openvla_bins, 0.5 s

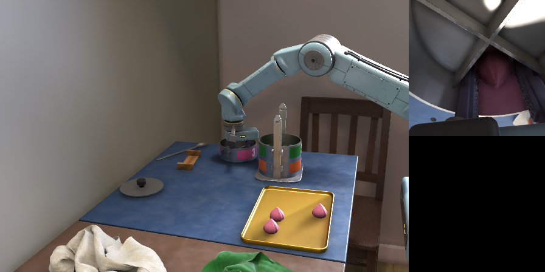R 101 62 1507, 4 95 31, 99 -7 7, 37. Camera 566, -4 -95 -32

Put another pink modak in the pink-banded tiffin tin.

126 106 120 128 128 128 133
